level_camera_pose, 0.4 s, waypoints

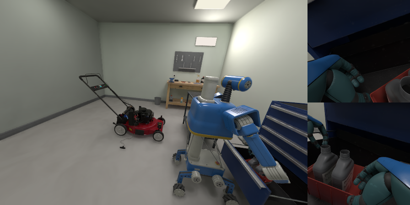R 1116 885 713, -9 84 54, 98 -2 19, 26, tips 15 27 125, 21 67 125, 4 68 125. L 1212 879 962, 7 94 -33, -98 1 -19, 26, tips 15 -26 125, 21 -67 125, 4 -68 125. Base. Camera 1224, 2 31 95, 100 -6 0
R779721428491584554598498519026t500500500i500500500m500500500 L803720490507594467402501481026t500500500i500500500m500500500 B500500500

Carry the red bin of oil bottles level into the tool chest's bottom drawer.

R769697428490583554598499519026 L796696495507594467402501481026t500501500i500499500m500499500
